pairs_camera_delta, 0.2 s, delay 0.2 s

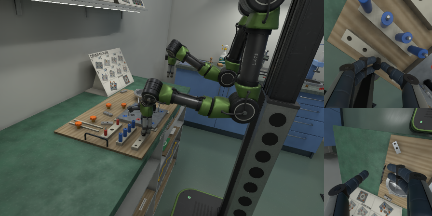R 55 -236 1386, -10 71 70, -9 70 -71, 42, tips 0 -30 145, 12 29 147, -12 29 147. L -83 103 958, -12 90 41, -28 -43 86, 9, tips 0 13 144, 12 -13 146, -12 -12 145. Base. Camera 560, 12 -90 -41

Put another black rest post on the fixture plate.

R: grip=+1 thumb thumb_x=+0 thumb_y=+0 thumb_z=+0 index index_x=+0 index_y=+1 index_z=+0 middle middle_x=+0 middle_y=+1 middle_z=+0 | L: position x=+12 y=-73 z=-11 rotation rx=-0.2 ry=+1.8 rz=+0.8 grip=-9 thumb thumb_x=+0 thumb_y=-9 thumb_z=-3 index index_x=+0 index_y=+9 index_z=-4 middle middle_x=+0 middle_y=+7 middle_z=-2 | base forward=+0 left=+0 turn_left=+0.0
